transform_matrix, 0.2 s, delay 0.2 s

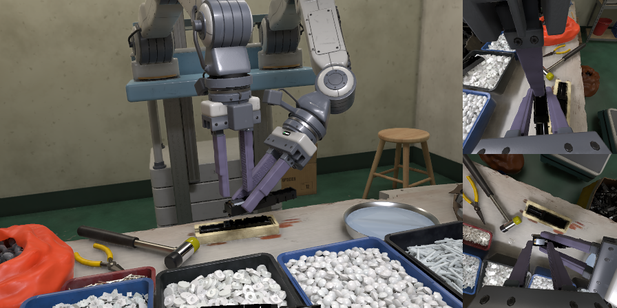R 853 -77 832, -1 0 -100, -27 96 0, 30. L 849 -64 804, 21 -74 -64, -96 -27 0, 25. Camera 1409 -173 1048, -95 16 -28, 18 98 -7
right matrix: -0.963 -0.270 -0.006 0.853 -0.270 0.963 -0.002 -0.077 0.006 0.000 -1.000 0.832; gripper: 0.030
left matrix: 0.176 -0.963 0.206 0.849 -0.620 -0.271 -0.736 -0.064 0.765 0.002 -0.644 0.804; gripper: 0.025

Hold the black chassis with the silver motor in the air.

right matrix: -0.963 -0.270 -0.005 0.853 -0.270 0.963 -0.002 -0.078 0.006 0.000 -1.000 0.830
left matrix: 0.175 -0.963 0.205 0.848 -0.620 -0.270 -0.737 -0.064 0.765 0.002 -0.644 0.806; gripper: 0.000
